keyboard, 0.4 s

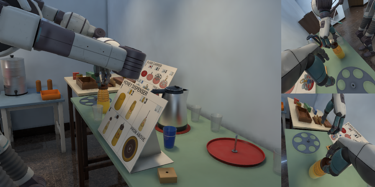R -229 348 1461, 2 100 -1, 39 0 92, 34, tips 22 30 153, 30 84 154, 5 85 154. L -250 305 1649, 1 100 0, -51 0 86, 74, tips 21 -11 153, 30 -105 155, 5 -106 155. Base. Camera 534, 0 27 96, 100 -2 0

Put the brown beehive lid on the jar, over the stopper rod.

R> r11 z8 thumb 0 -5 0 index 0 5 0 middle 1 5 1
